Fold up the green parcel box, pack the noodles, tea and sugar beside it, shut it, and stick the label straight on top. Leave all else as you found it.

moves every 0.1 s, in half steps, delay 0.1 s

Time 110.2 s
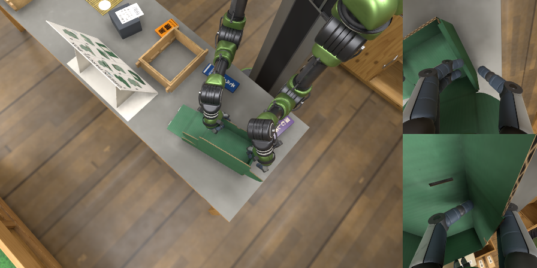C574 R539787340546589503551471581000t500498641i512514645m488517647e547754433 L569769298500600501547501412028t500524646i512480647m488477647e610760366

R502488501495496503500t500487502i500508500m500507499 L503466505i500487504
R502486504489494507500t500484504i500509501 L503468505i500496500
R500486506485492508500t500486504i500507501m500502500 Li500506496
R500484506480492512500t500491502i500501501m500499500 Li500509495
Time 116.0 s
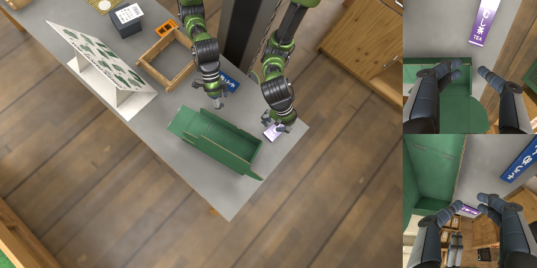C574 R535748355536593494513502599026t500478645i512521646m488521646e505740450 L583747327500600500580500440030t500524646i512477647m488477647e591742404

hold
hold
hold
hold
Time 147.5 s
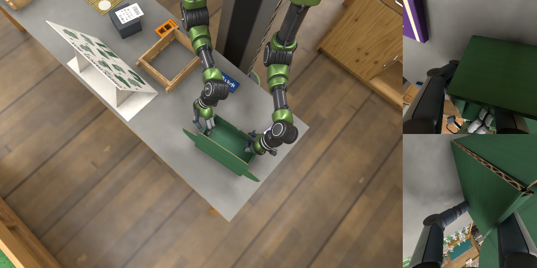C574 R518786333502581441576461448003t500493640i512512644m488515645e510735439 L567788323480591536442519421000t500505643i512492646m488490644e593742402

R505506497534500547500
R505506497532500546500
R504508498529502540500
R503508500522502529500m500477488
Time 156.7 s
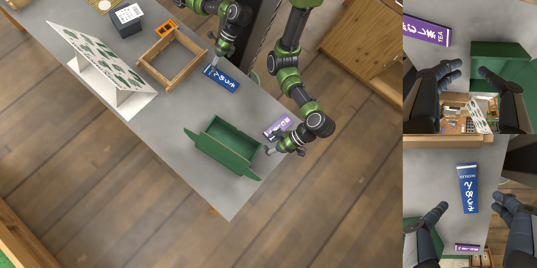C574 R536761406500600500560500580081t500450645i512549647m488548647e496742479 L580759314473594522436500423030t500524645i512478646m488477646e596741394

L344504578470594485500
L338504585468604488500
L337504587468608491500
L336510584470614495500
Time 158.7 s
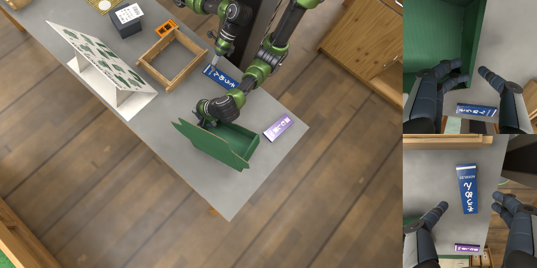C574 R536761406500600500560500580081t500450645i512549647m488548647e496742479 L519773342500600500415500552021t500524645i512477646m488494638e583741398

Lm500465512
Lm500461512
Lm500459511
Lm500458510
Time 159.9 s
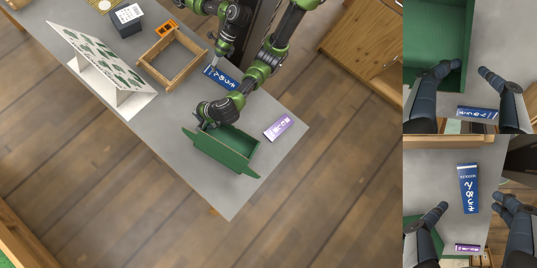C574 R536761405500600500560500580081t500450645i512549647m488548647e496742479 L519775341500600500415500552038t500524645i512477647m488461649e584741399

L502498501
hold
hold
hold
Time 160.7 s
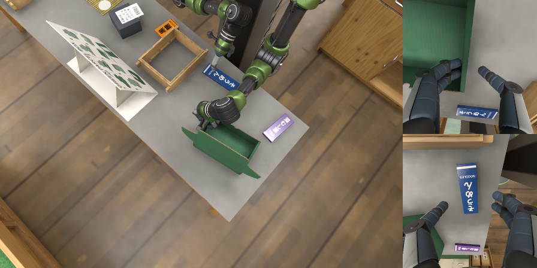C574 R536761406500600500560500580081t500450645i512549647m488548647e496742479 L519775341500600500415499552030t500524645i512477647m488477647e584741399

L525448490497466495500
L546446476497434492500
L568454463497404492500
L591468446497378495500
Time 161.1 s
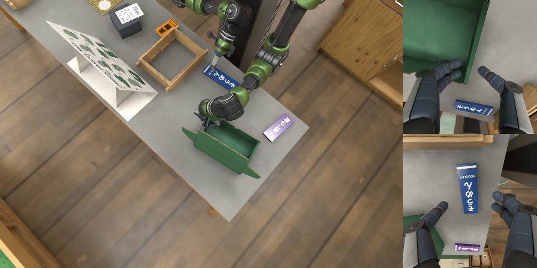C574 R536761406500600500560500580081t500450645i512549647m488548647e496742479 L522768339502600499408502539030t500524645i512477647m488477647e584741399

L605480432496364499500
L606492428496364505500
L597500430496374507500
L574504444498404509500
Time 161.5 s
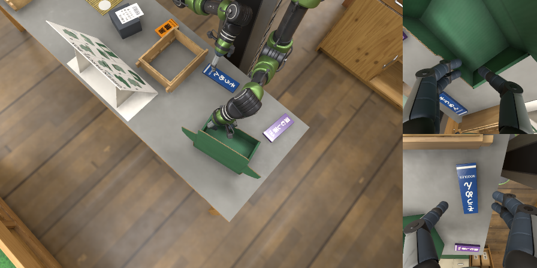C574 R536761406500600500560500580081t500450645i512549647m488548647e496742479 L537764330504600500404504474030t500524645i512477647m488477647e589742404

L548504459498434506500
L527504478497464503500
hold
hold
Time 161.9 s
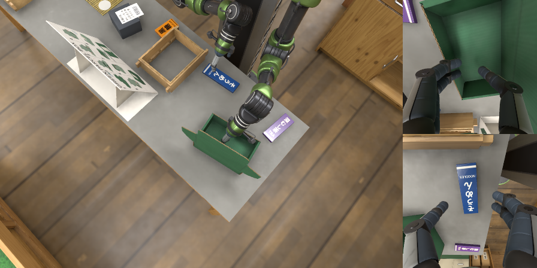C574 R536761406500600500560500580081t500450645i512549647m488548647e496742479 L546765322500600501424500435030t500524645i512477647m488477647e591742406

L502498501
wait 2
L500500503
Re496490505 Le502492504
R500500503e494480508 Le503482508
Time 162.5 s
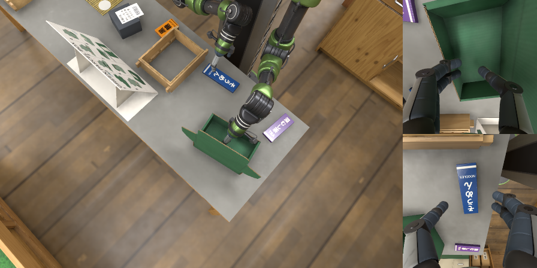C574 R536761406500600500560500580081t500450645i512549647m488548647e496742479 L547765322500600500426500433030t500524645i512477647m488477647e591742407

Re490468512 Le504470511
R500502503e487458515 Le507460514
Re487452515 Le505454515
Re487448515 Le507450516
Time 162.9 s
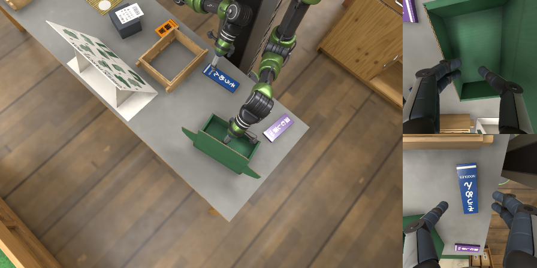C574 R536761406500600500560500580081t500450645i512549647m488548647e495738480 L547765322500600500426500433030t500524645i512477647m488477647e591739408

Re488448514 Le505450515
Re490452512 Le505454512
R500498503e491458511 Le505460510
Re494468508 L500498503
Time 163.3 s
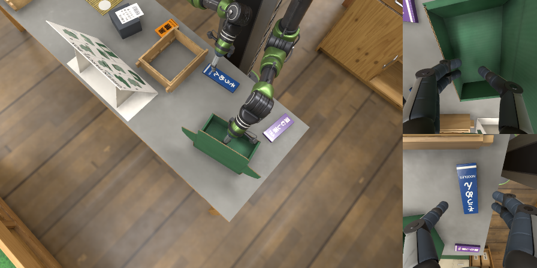C574 R536761406500600500560500580081t500450645i512549647m488548647e493731482 L547765322500600500426500433030t500524645i512477647m488477647e592731410

hold
hold
hold
hold
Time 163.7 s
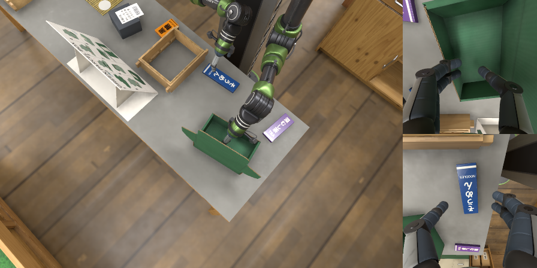C574 R536761406500600500560500580081t500450645i512549647m488548647e492727483 L547765322500600500426500433030t500524645i512477647m488477647e593728411

R503510500t500501500 L510496498500502500500t500504500i500497500m500497500
R505526497t500504500i500497500m500497500 L518494494500506500500t500512500i500488500m500489500
R509554492t500501500i500499500m500500499 L536492489501514498500t500520500i500480500m500480500
R513578488m500499500 L551492483501520498500t500521500i500478500m500478500
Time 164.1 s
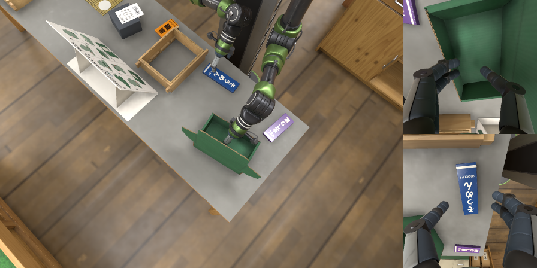C574 R536763405500600500560500580078t500452645i512548646m488547647e492727483 L548765321500600500424500434043t500531646i512471647m488471647e593728411

R514596486 L563492478501526498500
R514600486500502500500 L572490474501528498500
R512594489 L576490473500530497500
R508580494t500504500i500496500m500496500 L577488474501532496500
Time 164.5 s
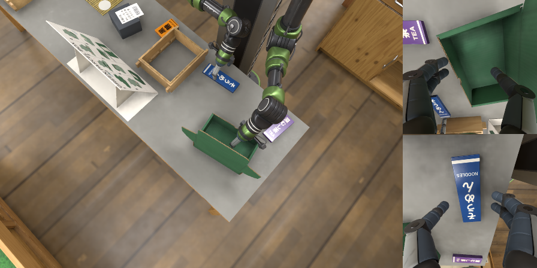C574 R538777403500600501560500580079t500452645i512547646m488547647e493727483 L558764318501600501417501445079t500548646i512452647m488452647e592727409

R504564498t500512500i500488500m500488500 L580490474500532497500t500501500
R503550500t500512500i500488500 L580488474501534498500
R502534501t500512500i500488500m500488500 L582488475500534500500
R499522502t500501500i500499500m500499500 L583488474500534500500
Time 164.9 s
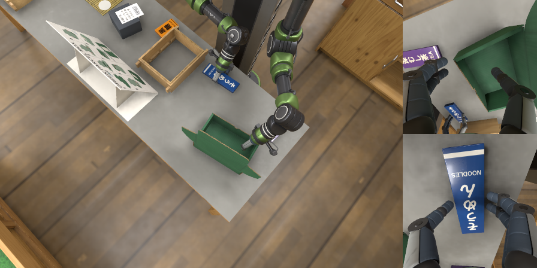C574 R539787402500600501560500580058t500462646i512537647m488537647e494727481 L570762313502600501408502460080t500549646i512452647m488452647e592727404

Rt500504500i500498500m500498500 L583488474500532500500
Rt500508498i500495499m500495499 L581488472500532500500
R500502503t500511498i500492499m500491499 L581488472500532503500
Ri500492499 L580488474500532503500
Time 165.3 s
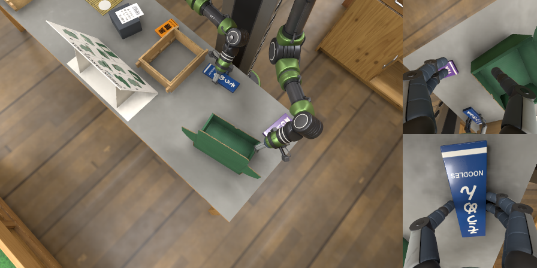C574 R539789402500600500560500580054t500465645i512536646m488536647e494727481 L582761309502600500403502477080t500549646i512452647m488452647e594726397

Rt500511499i500490499m500489499 L576490475500530503500
L565492479499526502500
Rt500511498 L547492485499520502500
L529494491
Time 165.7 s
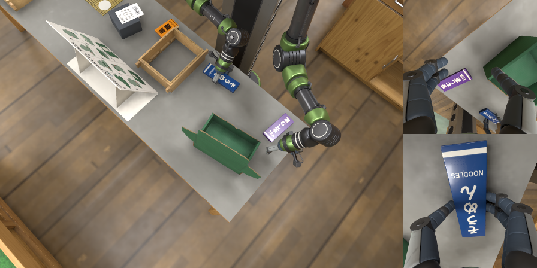C574 R539789402500600500560500580053t500465645i512535646m488535647e494727481 L594760305500600500400500492080t500549646i512452647m488452647e597725389

hold
hold
hold
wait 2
R499500502 L500496503
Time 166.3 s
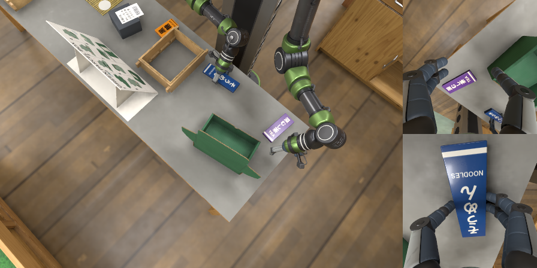C574 R539789402500600501560499580053t500465645i512535646m488535647e494727481 L596759304500600500400500496080t500549646i512452647m488452647e598724387

Re499514502 Le501514496
Re499522502 Le502522494
R500502503 L500500503
Re499518502 L500498503e501518496
hold
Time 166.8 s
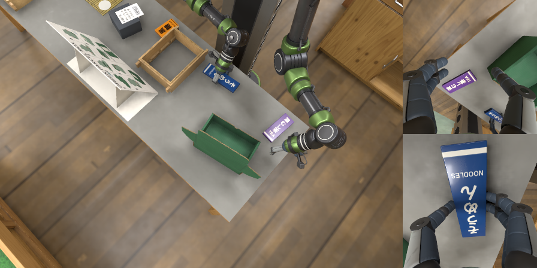C574 R539789402500600501560499580053t500466645i512535647m488535647e494730482 L596759304500600500400500496080t500549646i512452647m488452647e598727386

hold
hold
hold
R499492502
R499480502
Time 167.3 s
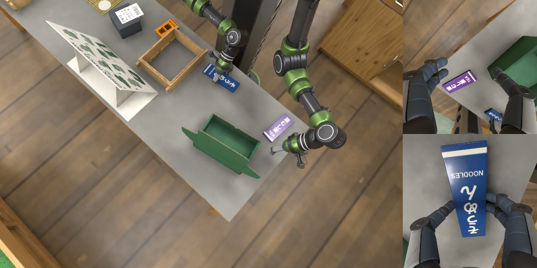C574 R539789402500600501560499580053t500465645i512535647m488535647e494731482 L596759304500600500400500496080t500549646i512452647m488452647e598727386

R500460497
R502442486
R508434457498498499500
R512432424498496499500
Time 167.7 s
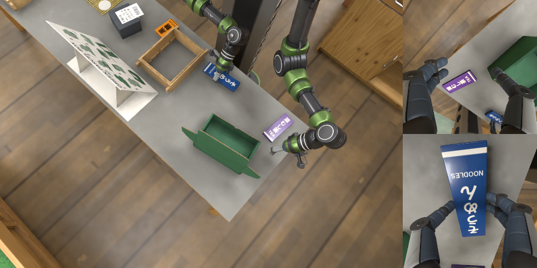C574 R539785401500600500560500580053t500466645i512535647m488535647e494731481 L596759304500600500400500496080t500549646i512452647m488452647e598727386

R516434385498494499500
R517436357500494500500
R516438340499494502500
R514438333500494503500
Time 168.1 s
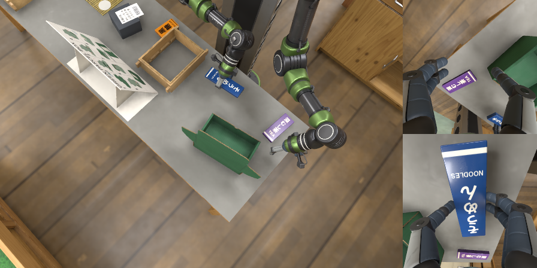C574 R542774384501600500558499581053t500466645i512535647m488535647e506731466 L596759304500600500400500496080t500549646i512452647m488452647e598727386

R509440332
R506442329500496503500
R502452328
R498464327
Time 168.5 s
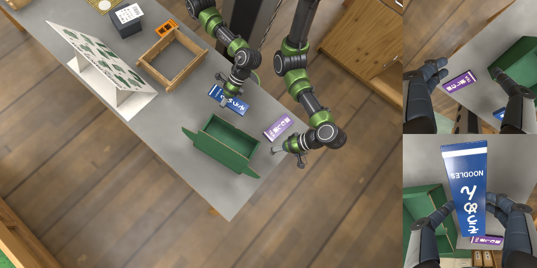C574 R544766360499600501556499583053t500466645i512535647m488535647e514727449 L596759304500600500400500496080t500549646i512452647m488452647e598727386

R493484329497498500500
R490502336496498499500
R489528362497498497500
R490552394497498497500
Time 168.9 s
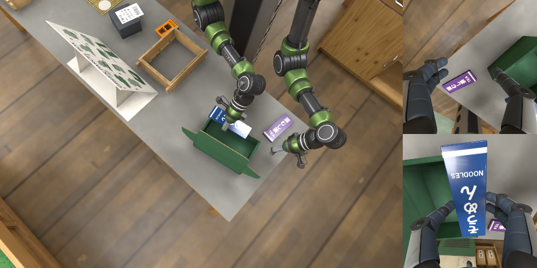C574 R543763330499600501555500583053t500465645i512535647m488535647e521714422 L596759304500600500400500496080t500549646i512452647m488452647e598727386

R493580434
R496596468
R499602489
R500594500
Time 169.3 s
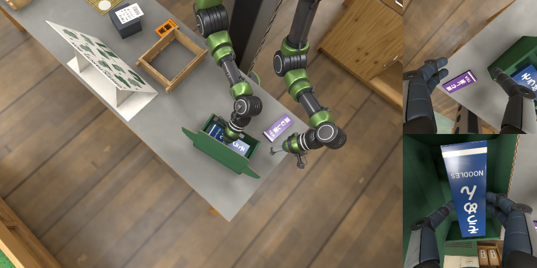C574 R542775319499600501555500584053t500465645i512535647m488535647e523707414 L596759304500600500400500496080t500549646i512452647m488452647e598728386

R500574506
R500552506
R500532506
R500516503
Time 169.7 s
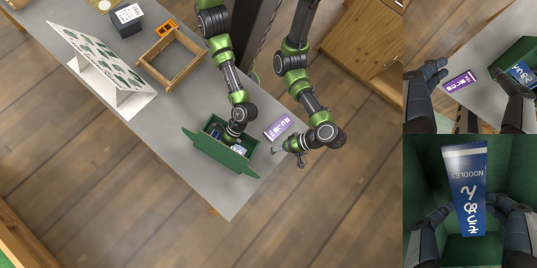C574 R542787319500600501555500584053t500466645i512535647m488535647e524704411 L596759304500600500400500496080t500549646i512452647m488452647e598728386

hold
hold
hold
hold
Rt500508499i500493499m500492499
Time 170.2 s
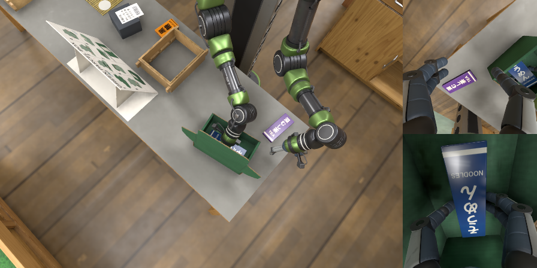C574 R542788319500600500555500584053t500466645i512535647m488535647e524704410 L596759304500600500400500496080t500549646i512452647m488452647e598727386

Rt500503500i500497500m500497500
Rt500499500i500501500m500501500
Rt500498500i500502500m500502500
Rt500497500i500504500m500504500
Rt500496500i500505500m500505500
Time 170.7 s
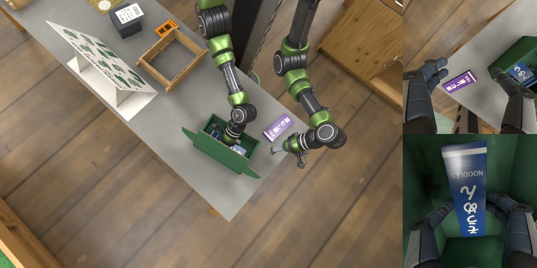C574 R542788319500600500555500584057t500463645i512537647m488537647e524704410 L596759304500600500400500496080t500549646i512452647m488452647e598727386

Rt500493500i500506500m500508500
Rm500508500
Rm500507500
Rt500499500
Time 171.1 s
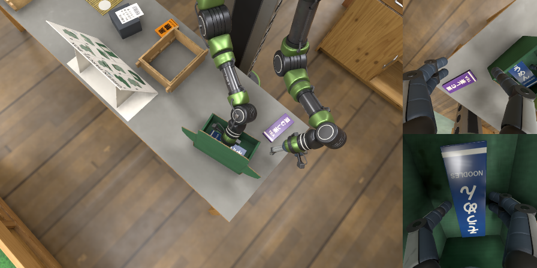C574 R542788319500600500555500584069t500457646i512542647m488544647e524704410 L596759304500600500400500496080t500549646i512452647m488452647e598727386

hold
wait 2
R499494504m500500499
R499486504m500499500
R499462504m500497500
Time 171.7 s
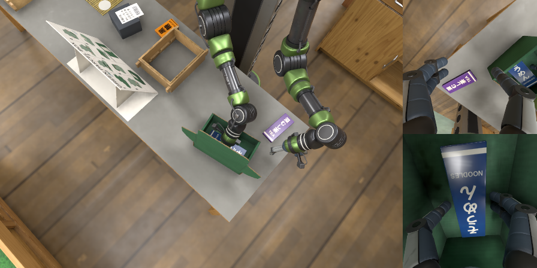C574 R542788319500600500555500584071t500456645i512543647m488546646e524704411 L596759304500600500400500496080t500549646i512452647m488452647e598728386

R500432503
R500400503498500499500
R499380507498502499500t500495500i500505500m500503500
R495378512498506496500t500487500i500513500m500512500
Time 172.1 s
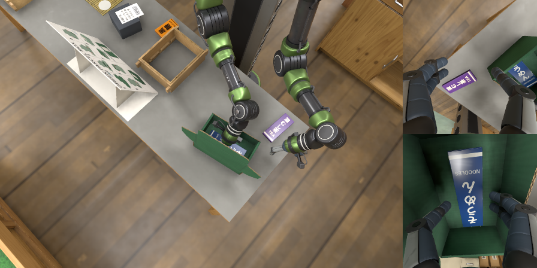C574 R542778319500600500555500584070t500456645i512543647m488544647e523707414 L596759304500600500400500496080t500549646i512452647m488452647e598728386

R492388519497510492500t500479500i500521500m500520500
R486408525493518486500t500475500i500525500m500523500
R483426533491524482500t500483500i500516500m500515500
R479440537491528479500t500490499i500510499m500511499
